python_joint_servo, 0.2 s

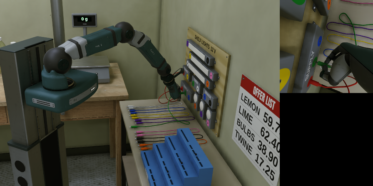R joints -62 70 67 13 145, 399 665 89, 7 89 -46, 28 -46 -84, 0, tips 18 35 107, 18 55 109, 7 45 61. Torso joints 810. Base. Camera 879 -1002 854, -37 83 -41, 91 41 2
arm.servo_j([-1.090, 1.229, 1.169, 0.233, 2.529])
arm.gripper.move(0.000)
arm.move_thumb(0.018, 0.035, 0.107)
arm.move_index(0.018, 0.055, 0.109)
arm.move_middle(0.007, 0.045, 0.061)
torso.move(0.810)
base.move(0.000, 0.000, 0.000)

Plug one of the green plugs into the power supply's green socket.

arm.servo_j([-1.087, 1.242, 1.140, 0.247, 2.526])
arm.move_thumb(0.019, 0.049, 0.099)
arm.move_index(0.021, 0.042, 0.100)
arm.move_middle(0.007, 0.046, 0.061)
